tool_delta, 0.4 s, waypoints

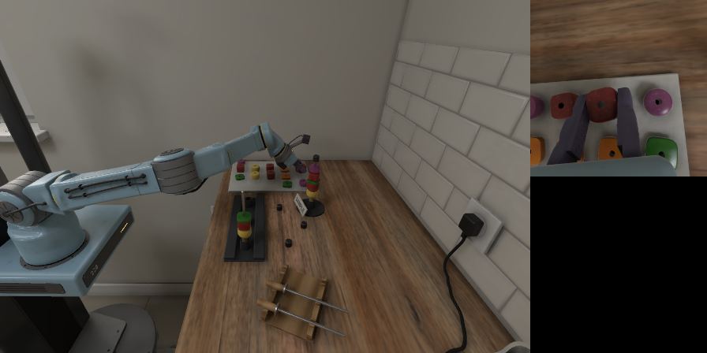R 137 447 829, 74 67 10, 14 0 -99, 28. Camera 503, 0 50 87, 100 -1 0

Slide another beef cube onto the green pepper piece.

R498603387497500504495
